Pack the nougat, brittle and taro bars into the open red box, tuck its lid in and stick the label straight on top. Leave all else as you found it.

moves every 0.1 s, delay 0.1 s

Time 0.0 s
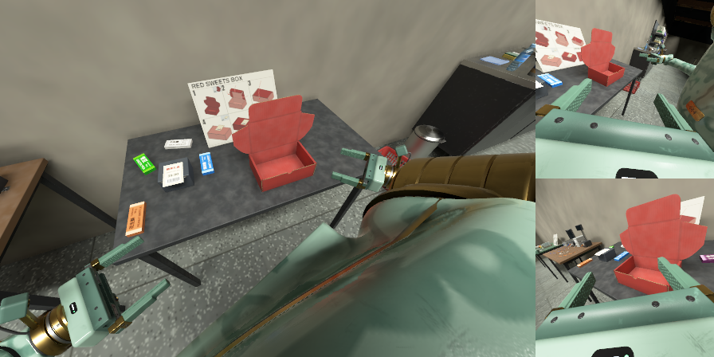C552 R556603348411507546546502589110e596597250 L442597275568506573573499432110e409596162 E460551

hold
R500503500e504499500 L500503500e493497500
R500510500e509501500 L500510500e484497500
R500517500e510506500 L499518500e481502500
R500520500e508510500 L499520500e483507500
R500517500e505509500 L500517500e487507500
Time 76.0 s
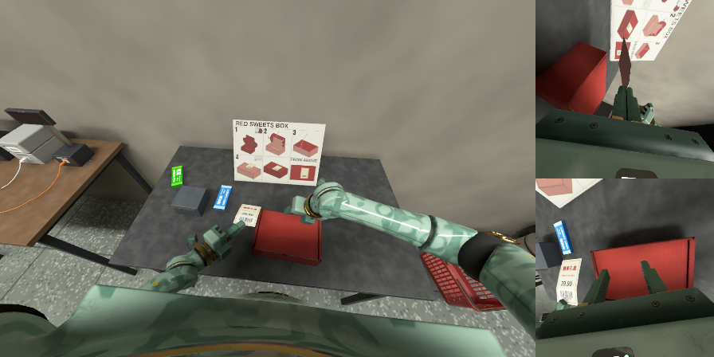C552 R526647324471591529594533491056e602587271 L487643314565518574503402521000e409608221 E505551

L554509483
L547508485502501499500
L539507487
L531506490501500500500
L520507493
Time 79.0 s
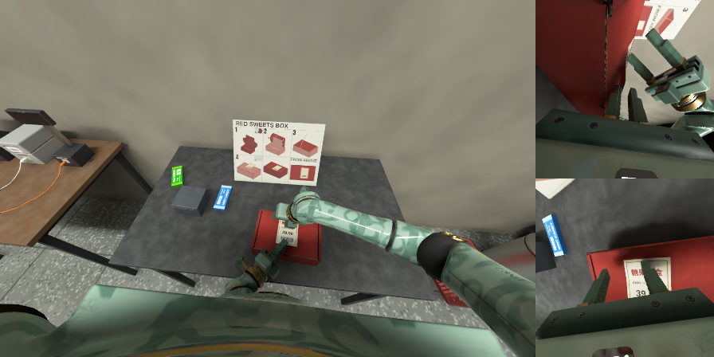C552 R515661327472591529594532491055e589594273 L515659303566515574503402517013e431614220 E505551

R500503499 L477490492
R500498499 L472485500
R499494496 L468482508
R496494482 L464479511
R494497469 L463478512
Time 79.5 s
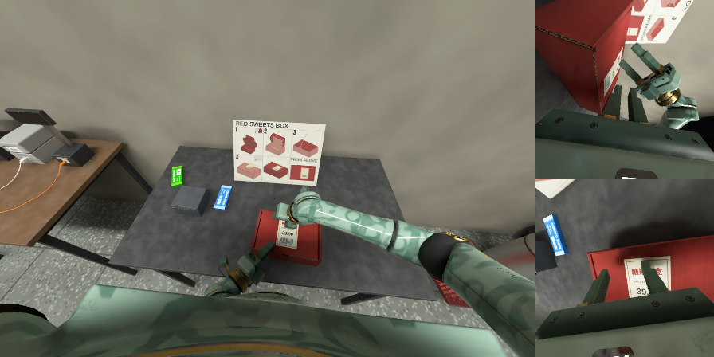C552 R514660325471591529594533491056e591594272 L501652302566515573503402517013e417610216 E505551

R495505475 L467480510
R498511490 L472484509
R500508499 L478487508
R500505500 L484490506
L492495503
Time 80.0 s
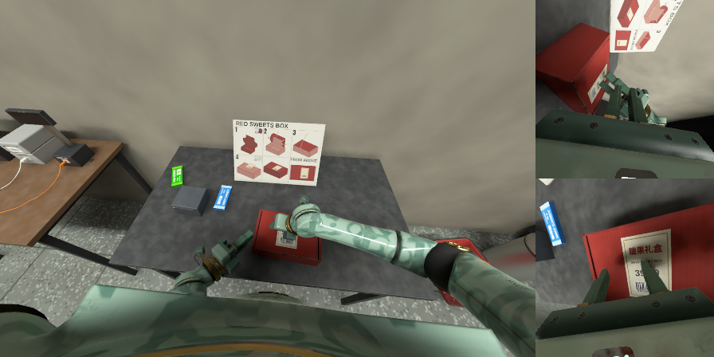C552 R513662317471591530594533491055e591596269 L486643307566515573503402517013e404604218 E505551

hold
L500500501
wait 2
R500503500
R500498500
R500494496
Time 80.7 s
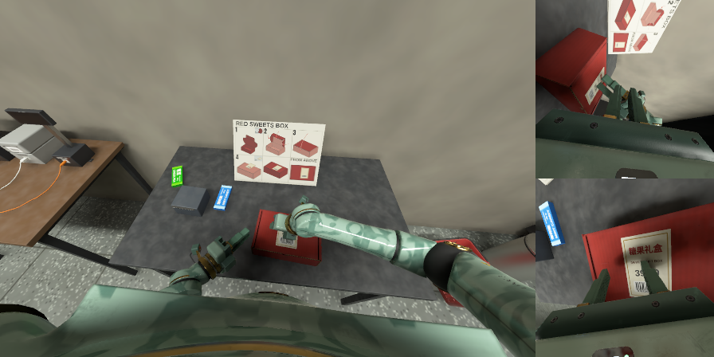C552 R513662317471591530594533491055e591596269 L485642308566514574503401517013e403604218 E505551

R497493482
R494497469
R495505476
R498511490
R500509499
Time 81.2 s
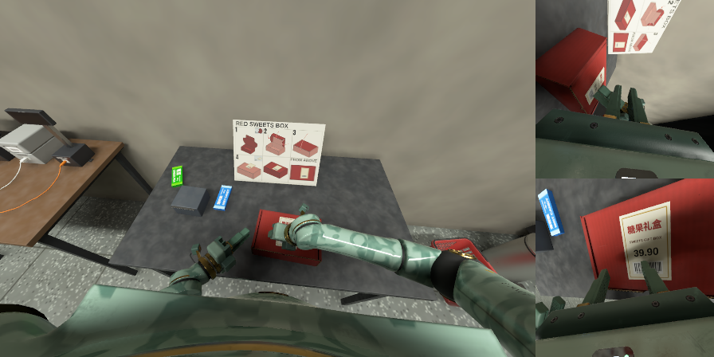C552 R511661308471591530594533491056e592598265 L485642308566514574503401517013e403604218 E505551

hold
hold
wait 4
R500502500
R500496500
R500490500
